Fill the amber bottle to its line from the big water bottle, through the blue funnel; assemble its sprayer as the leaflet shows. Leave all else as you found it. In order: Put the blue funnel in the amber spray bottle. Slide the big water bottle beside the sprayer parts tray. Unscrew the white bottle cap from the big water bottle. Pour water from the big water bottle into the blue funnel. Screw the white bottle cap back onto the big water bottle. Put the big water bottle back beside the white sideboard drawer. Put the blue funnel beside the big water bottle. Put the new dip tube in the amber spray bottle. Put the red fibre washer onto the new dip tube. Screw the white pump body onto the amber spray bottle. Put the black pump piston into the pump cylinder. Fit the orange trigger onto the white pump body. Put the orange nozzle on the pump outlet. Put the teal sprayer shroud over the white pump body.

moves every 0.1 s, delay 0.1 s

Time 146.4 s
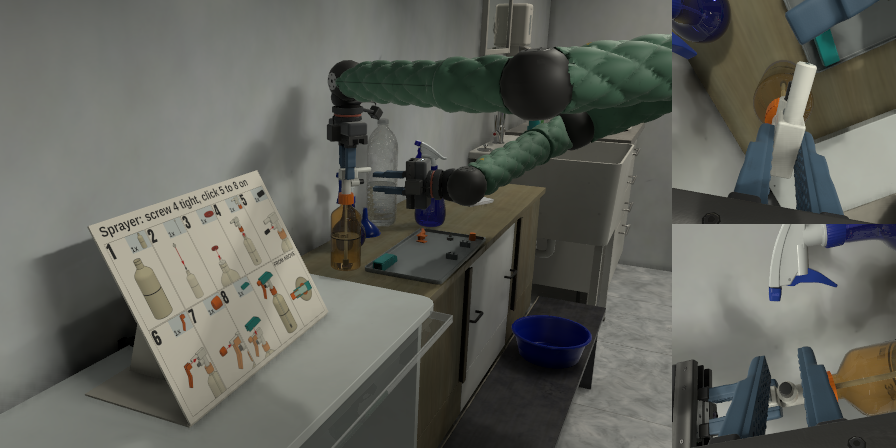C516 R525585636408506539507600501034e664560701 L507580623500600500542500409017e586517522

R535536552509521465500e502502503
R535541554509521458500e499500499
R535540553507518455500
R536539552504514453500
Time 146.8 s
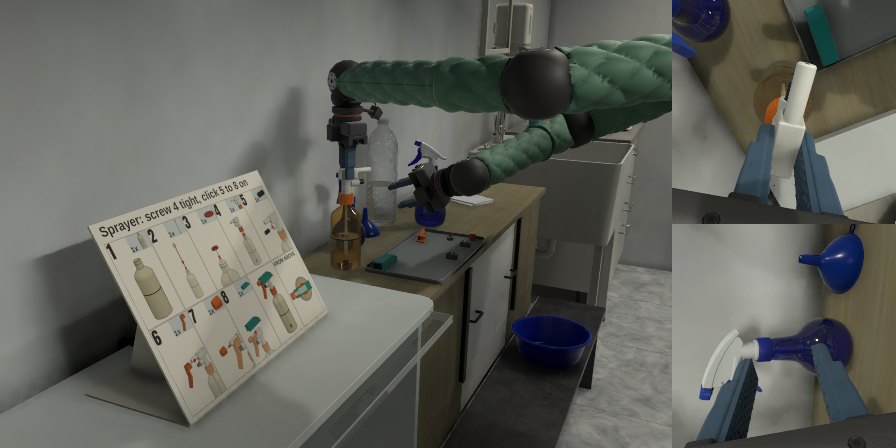C516 R540602659439545565562579504044e667559708 L507580622500600501542500409017e586517522

R536537550500510452500
R536536548497507452500
R536534545494504453500
R529526535494503462500
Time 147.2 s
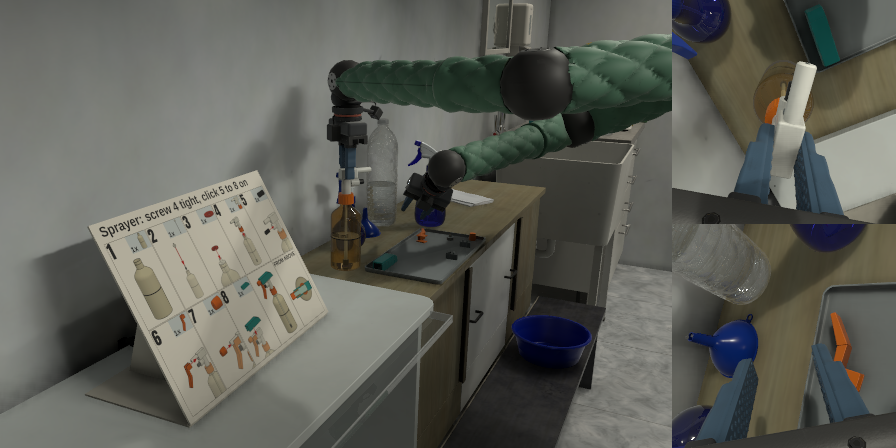C516 R554617678486572568597524495044e668560710 L507579623500600500542500409017e586517522

R520515523495502474500
R511506510497501487500
hold
hold
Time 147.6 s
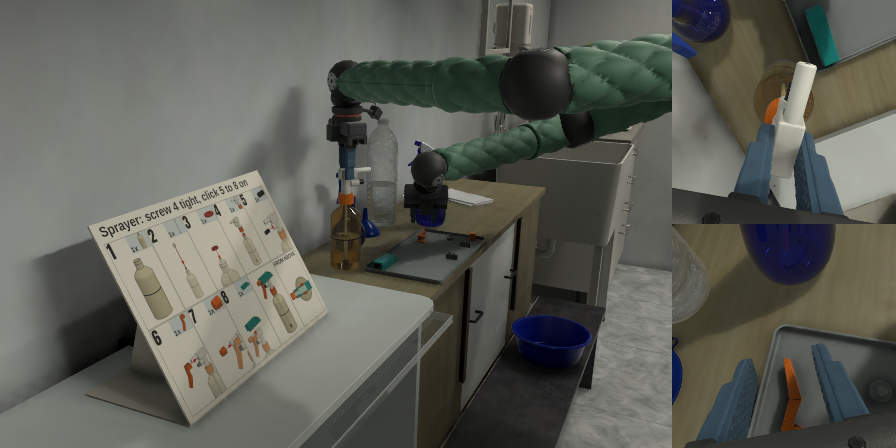C516 R559622684504577564600500493044e668560709 L507580622500600501542500409017e586517522

R501498501500500500500
hold
R501500501500500500475
R501508501
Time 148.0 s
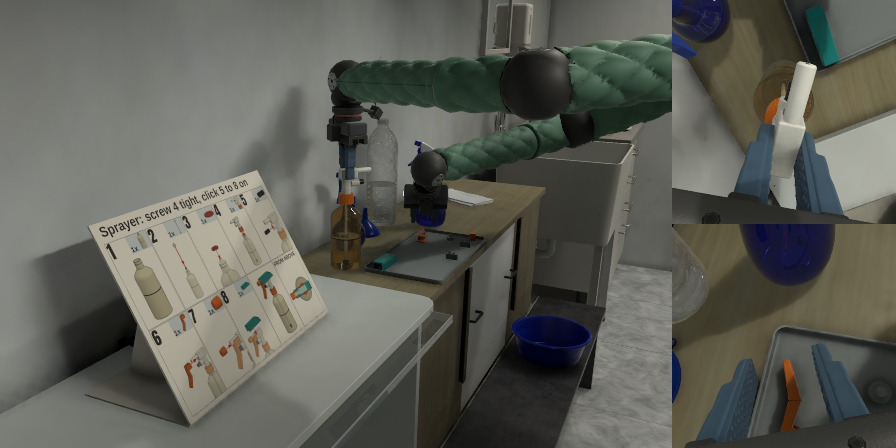C516 R559622684505577564600500493040e668560709 L507579623500600501542500409017e586517522

R501516501500501500500e494504484
R501519501
R501516501
R502510500
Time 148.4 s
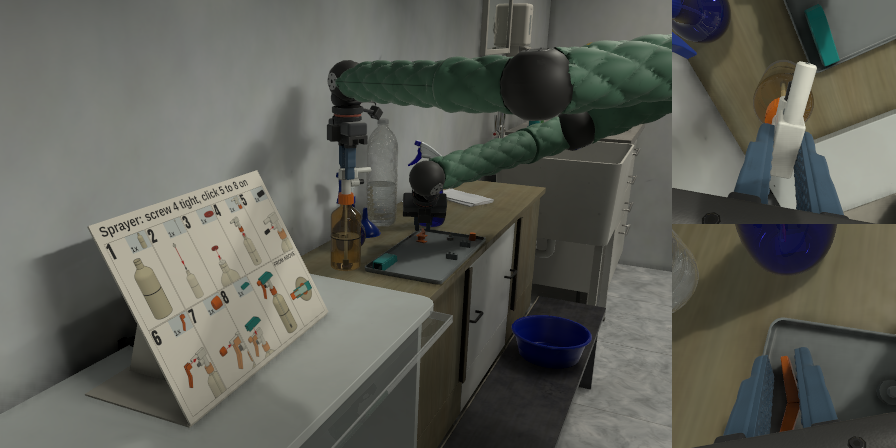C516 R559629685506577564600500492019e668562707 L507580623500600501542500409017e586517522

hold
hold
R502498501500500500481
hold
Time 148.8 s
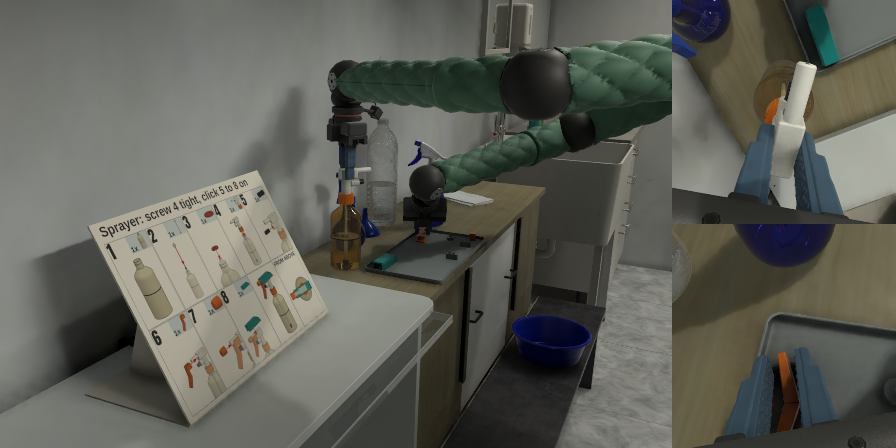C516 R559630685505577564600500492019e668562707 L507579623500600501542500409017e586517522

R501499500
hold
hold
hold
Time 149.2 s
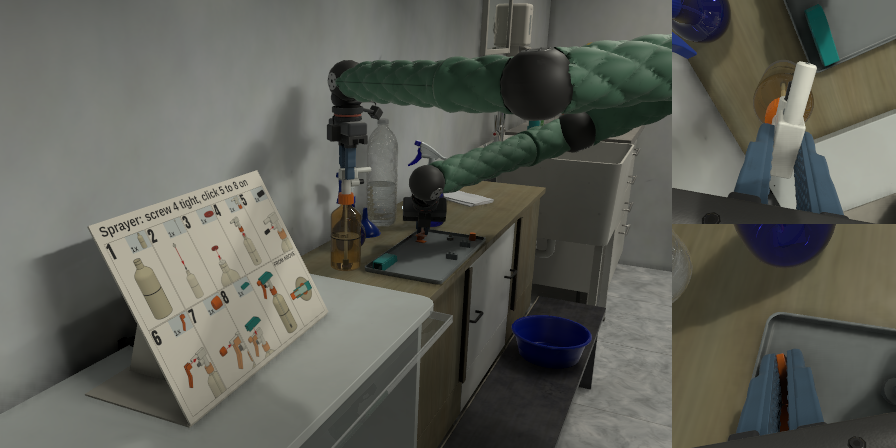C516 R559630684505577564600500492007e668562706 L507579623500600501542500409017e586517522

R502494500 L502497501500488500500
R502489500 L502497501500476500500
R501480500500500501500 L502497500500470500500
R500472498500502503500 L502497500500471500500
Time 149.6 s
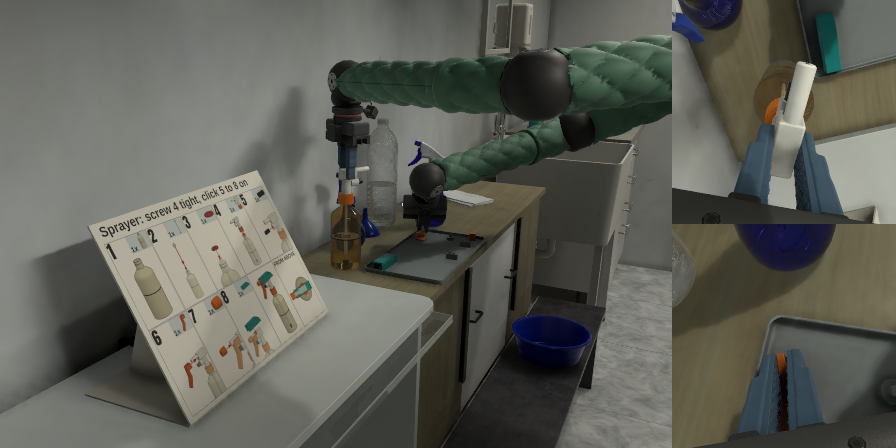C516 R559628684505577564600500492007e668562707 L507580623500600501561500421017e586517522

R494464491502510513500 L502497500500481500500
R487459484503518524500
R482457477503524533500
R479457475503527537500
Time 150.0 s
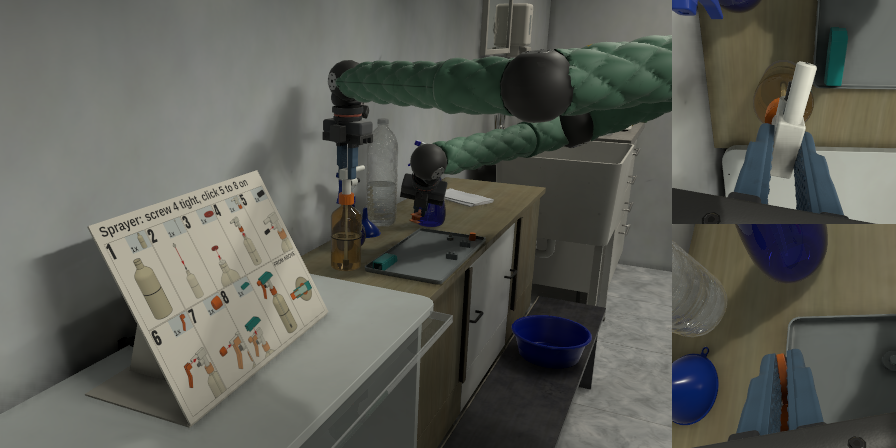C516 R555614680499576566594523476007e667559708 L507580623500600501577500436017e586518522

R479458474502528539500
R479459474501527539500e485497468
R478463473499526540500e486498466
R476468470497526541500e486500460
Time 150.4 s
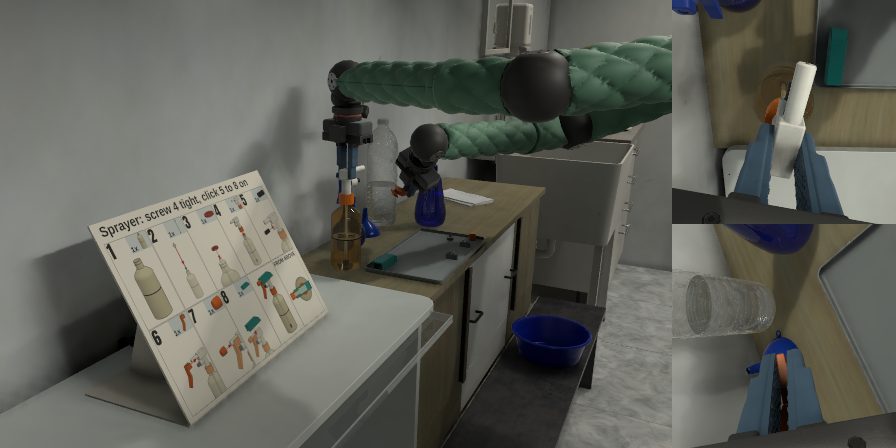C516 R544595668484569571546569444007e661559697 L507580623500600501577500436017e586518522

R474479467495525541500e487504454
R472487463494524542500e488505448
R471496462493522542500e488505443
R470499461492521542500e489503439
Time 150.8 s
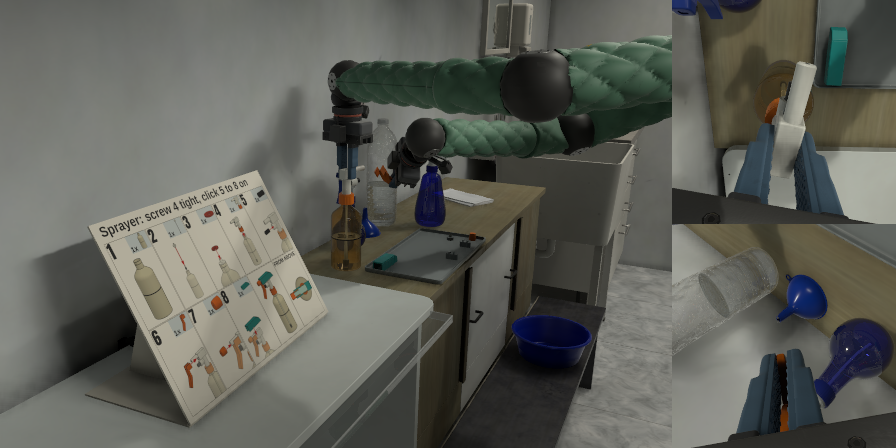C516 R534590656473562573489574433007e658560685 L507580623500600501577500436017e586518522

R476500468493516533500e490499447
R485500478496510522500
R494500491498505512500
hold
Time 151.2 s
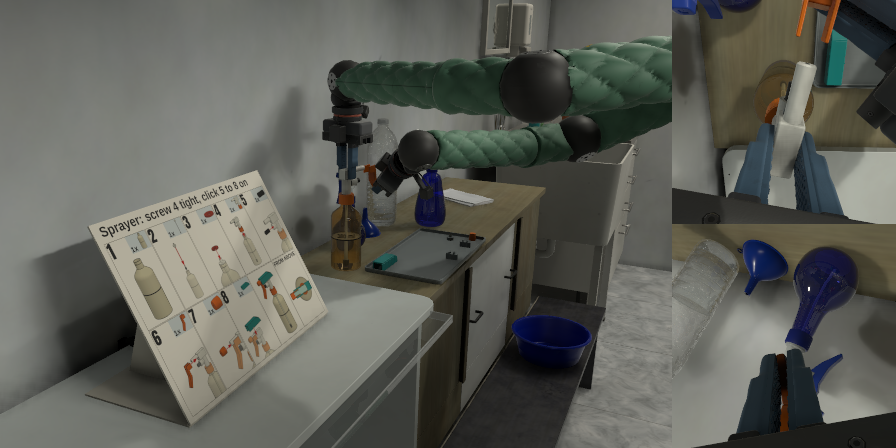C516 R524591644464554576446554435007e655562666 L507580623500600501577500436017e586518522

hold
hold
hold
hold
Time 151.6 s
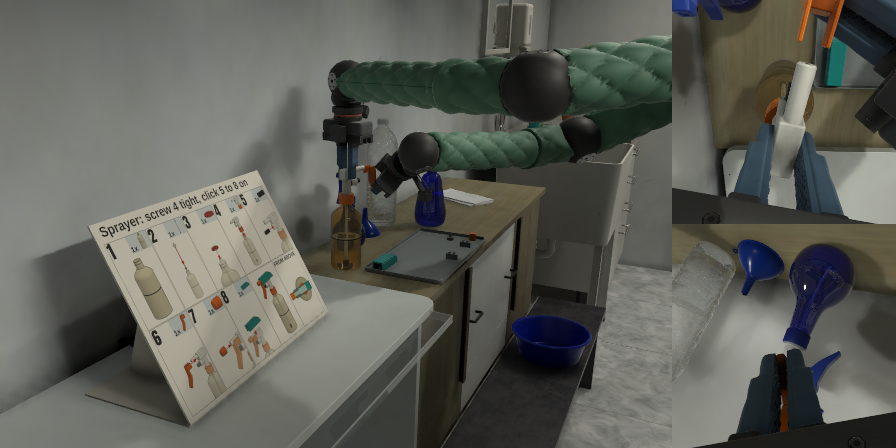C516 R524591644463554576446554435007e655562666 L507580623500600501577500436017e586518522

L502496499
L502496499
hold
hold
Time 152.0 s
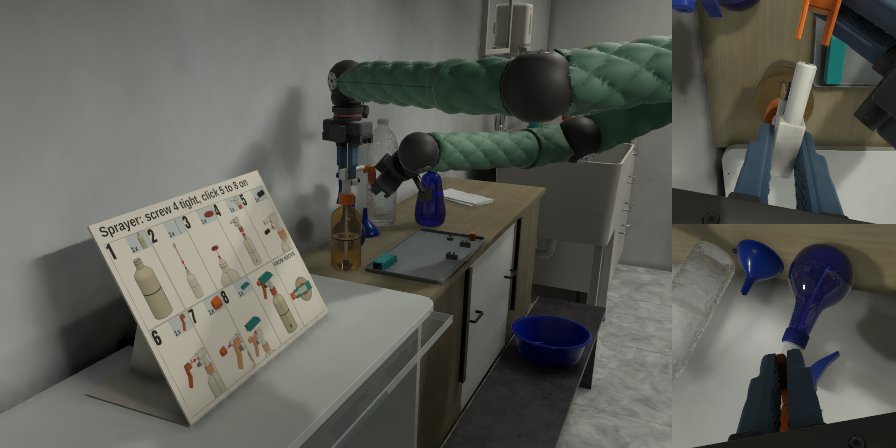C516 R524591644463554576446554435007e655562666 L507579622500600501577500436017e586518522

R499495496503500498500
R497493491505501496500
R496493489505501496500
R497497492502500498500
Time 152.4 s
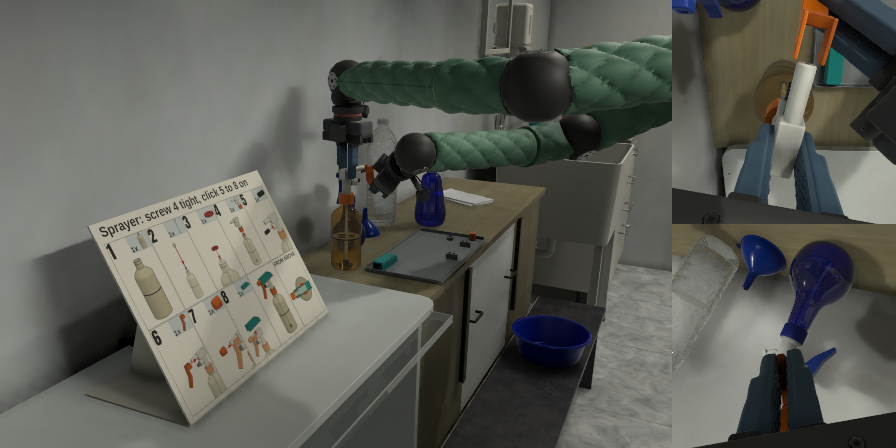C516 R523590641466552579448559439007e653558660 L507579622500600501577500436017e586518522

R498498497
R500497499
R502497501
hold
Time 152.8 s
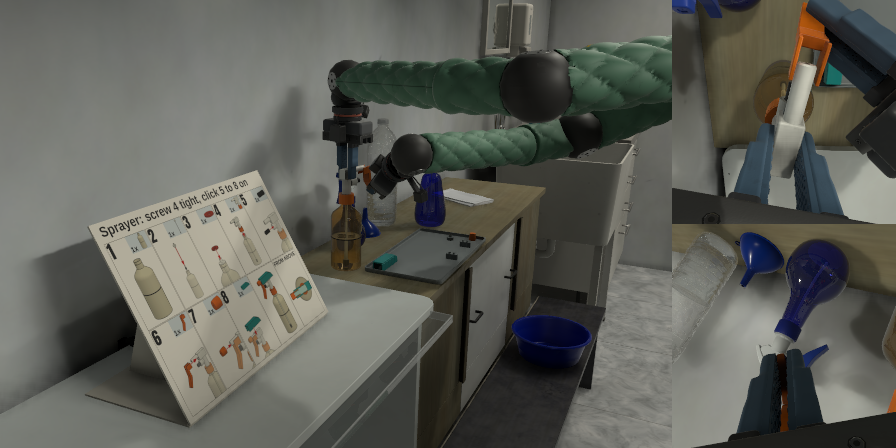C516 R522590640466552579448560438007e652558659 L507579622500600501577500436017e586518522

hold
hold
Re494487488
Re492483491
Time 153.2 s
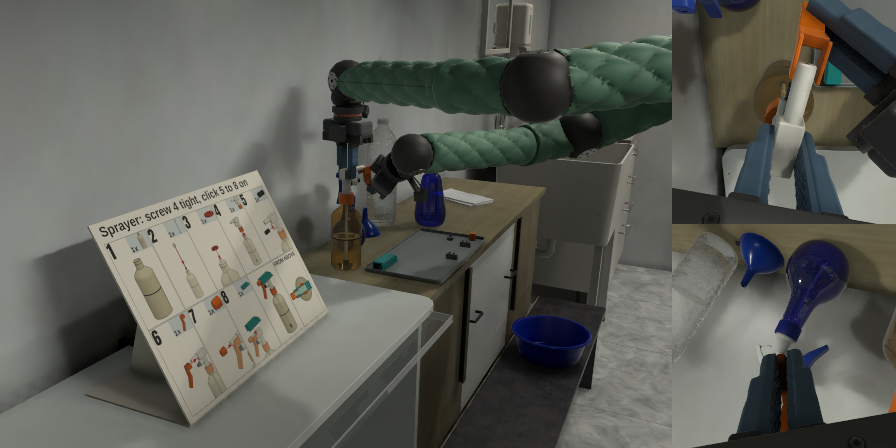C516 R522590640466552579448560438007e652558659 L507579622500600501577500436017e586518522

Re491481492
R500498498
R495497493
R494498489
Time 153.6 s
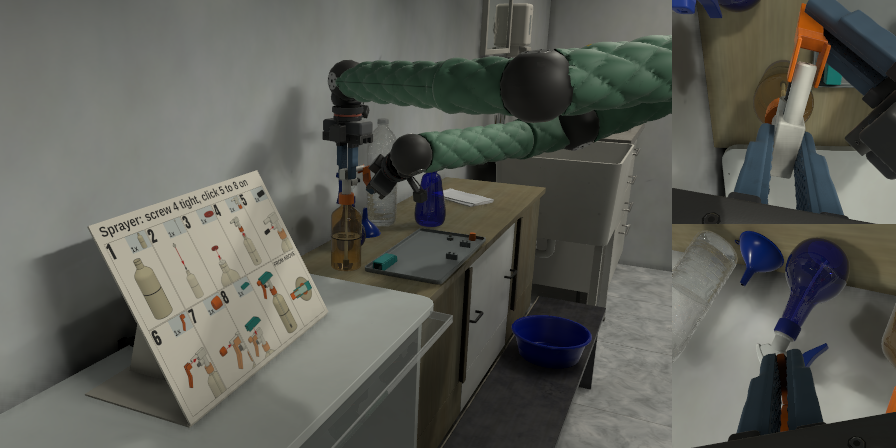C516 R521590639466552579448560439007e650552659 L507579622500600501577500436017e586517522

R496497491
R498497495e495487474
R500498498e495487479
R500497498e494484479
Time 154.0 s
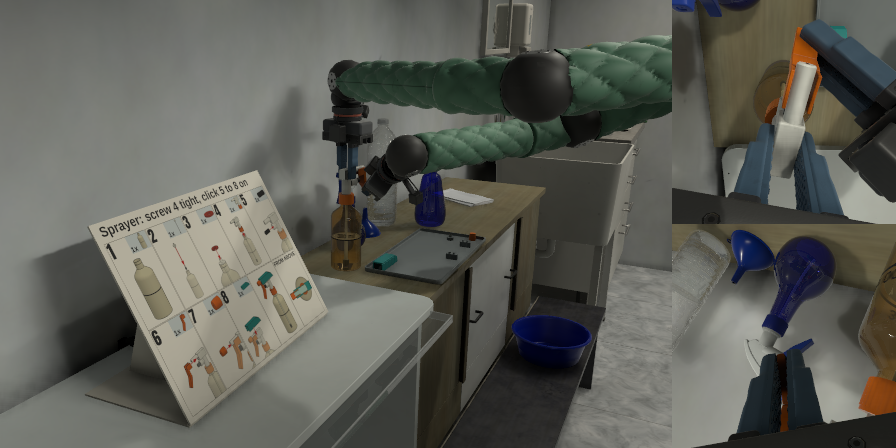C516 R518589636466552579448560439007e649549655 L507579622500600501577500436017e586517522

R500498498e494481480
R500497497e492476480
Re492473482
R502497500e493478482
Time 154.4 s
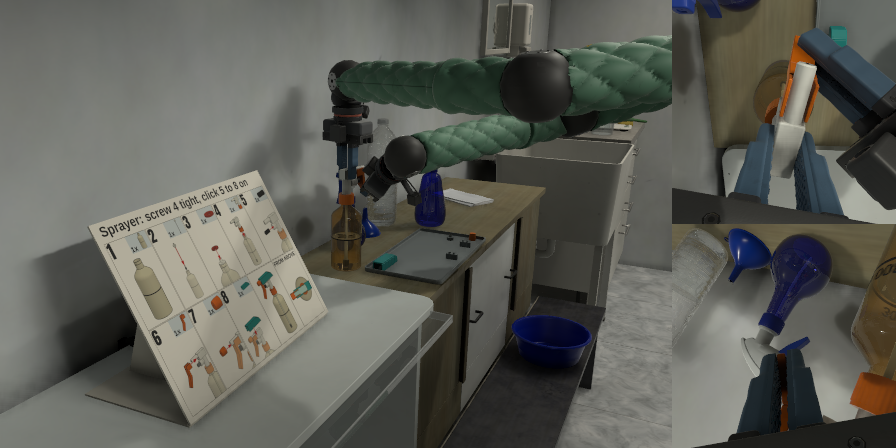C516 R518590635466551579448560439007e646541655 L507579622500600500577500436017e586518522

Re496486481
hold
hold
hold
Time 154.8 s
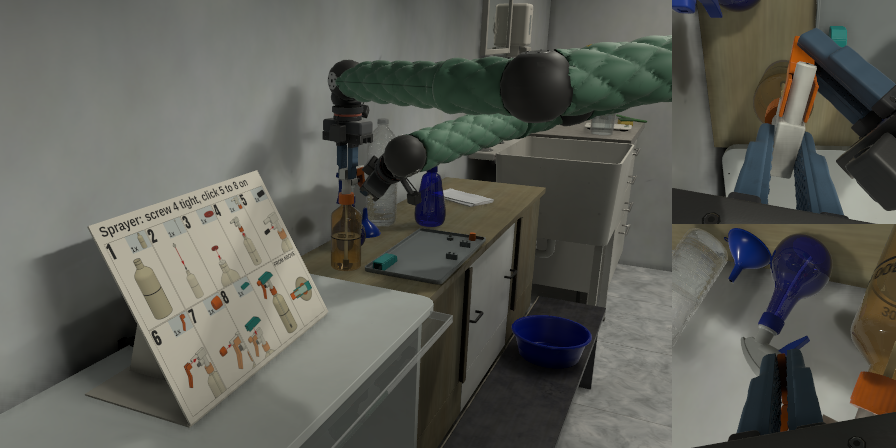C516 R518589635466552579448559439007e645537656 L507579622500600501577500436017e586517522

hold
hold
hold
hold
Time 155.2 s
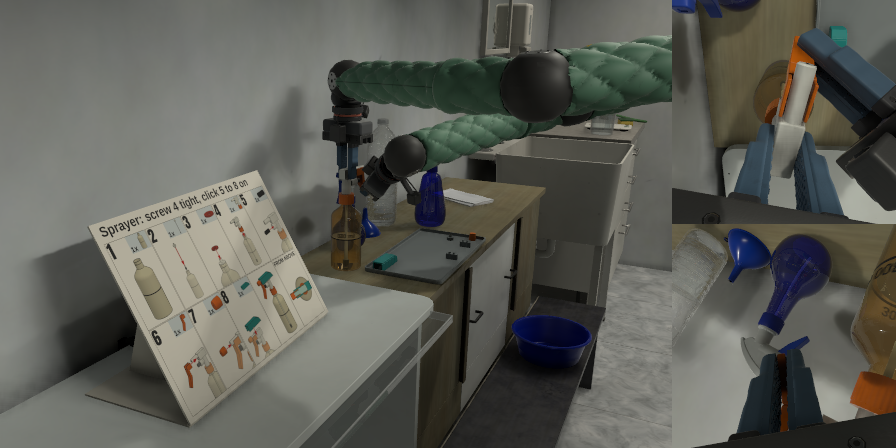C516 R518590635466552579448560439007e645537656 L507579622500600501577500436017e586517522

hold
R502498501
hold
hold
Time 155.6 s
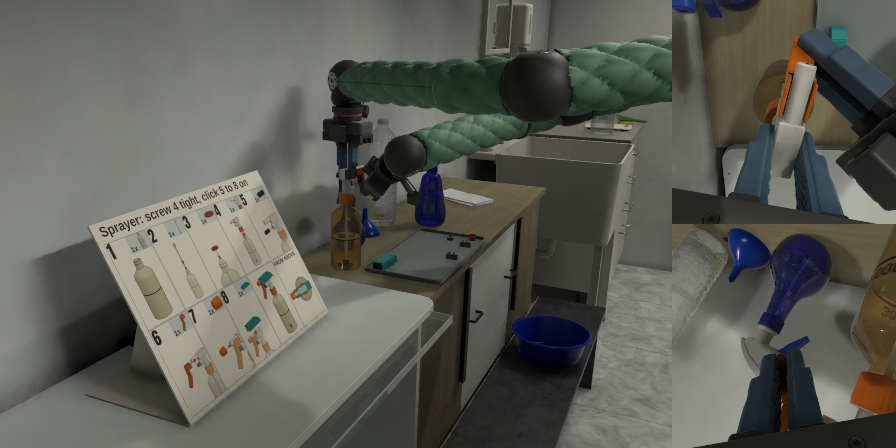C516 R518590635466552579448559438007e645537656 L507579622500600501577500436017e586518522

hold
hold
hold
hold
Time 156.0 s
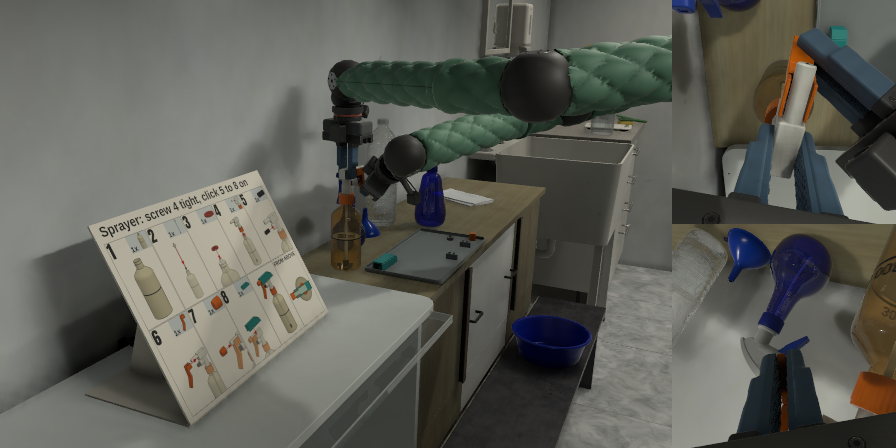C516 R518590635466552579448559438007e645537656 L507579622500600501577500436017e586518522

hold
R506497505
R509497510
R511498513
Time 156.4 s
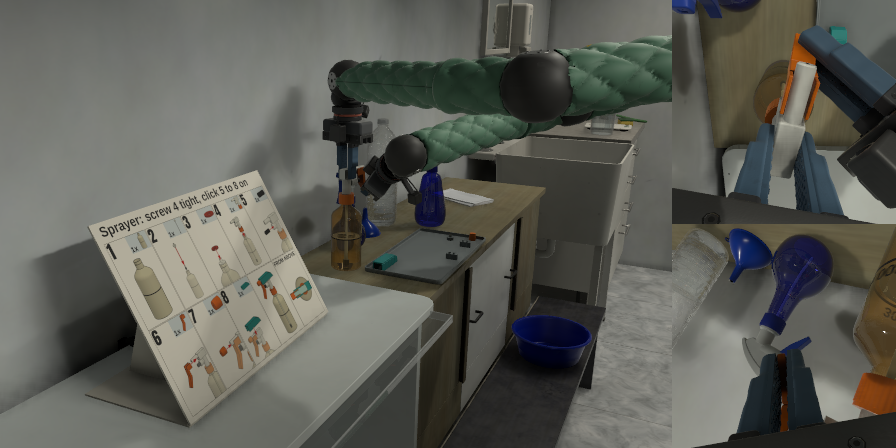C516 R518589636466552579448560438007e645538657 L507579622500600501577500436017e586517522

R511498511
R508498507
R504498502
hold
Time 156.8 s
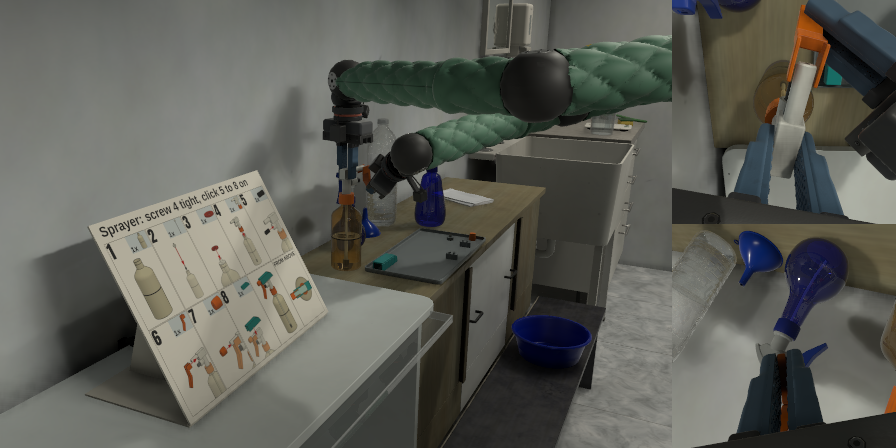C516 R521589640466552578448559438007e646539665 L507579622500600501577500436017e586518522

hold
hold
hold
R502498501501500500500
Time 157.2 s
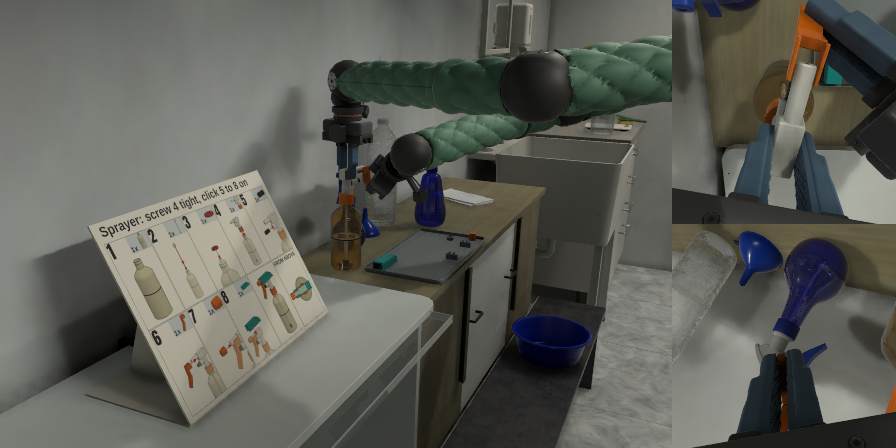C516 R521590640466552579448560439007e646539665 L507579622500600501577500436017e586518522

R502498500502500499500
R500498497
R498498494
R498498494
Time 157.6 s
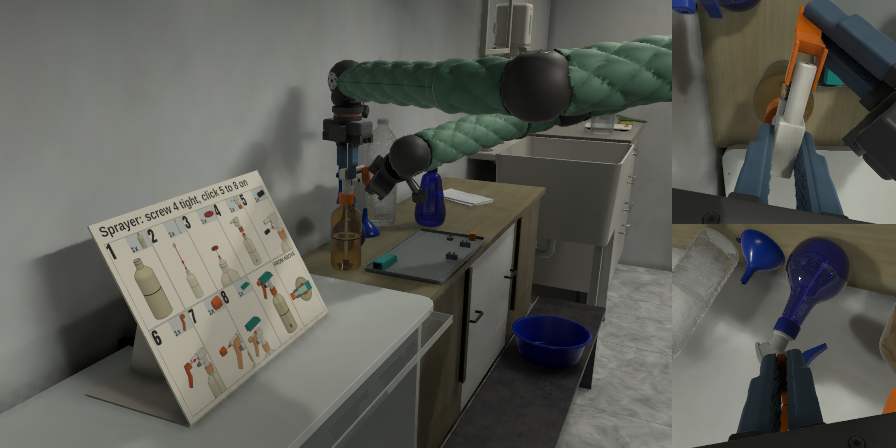C516 R520590639467551580449561440007e646538662 L507579622500600501577500436017e586518522

R498498495
R499498497
R500498497
R500498498
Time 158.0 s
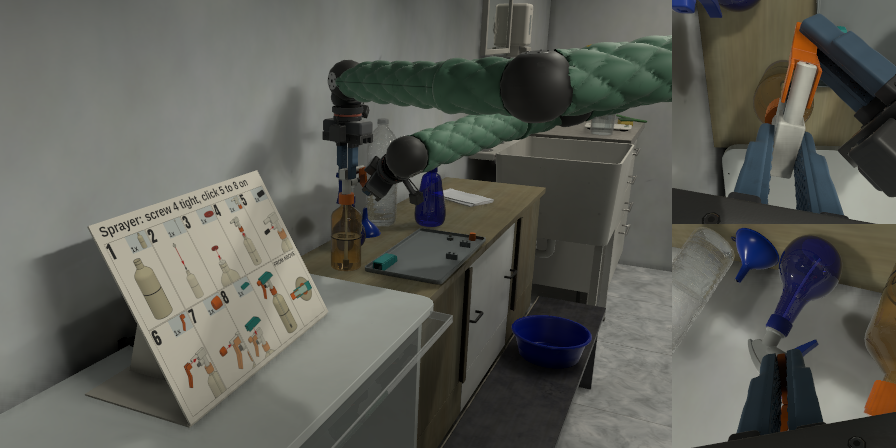C516 R519590637467551580449561440007e645538659 L507579622500600501577500436017e586518522

R500498498
R501498498
hold
R502498499
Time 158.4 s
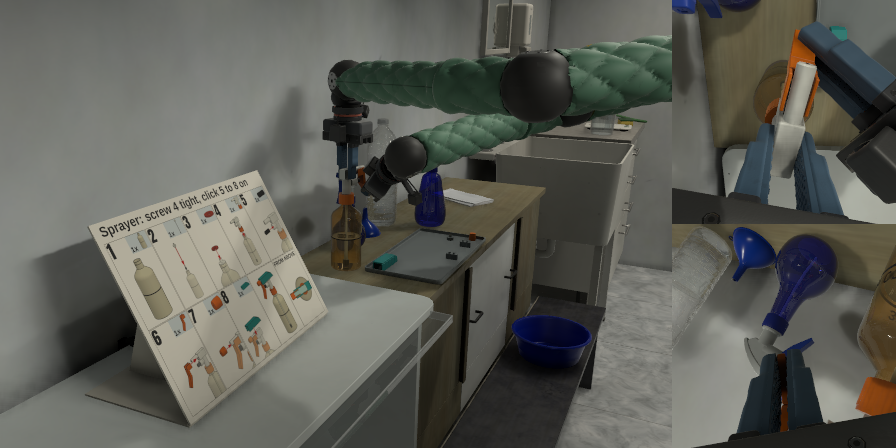C516 R518590636467551580449561440007e645538657 L507579622500600501577500436017e586518522

hold
R502497500
hold
hold
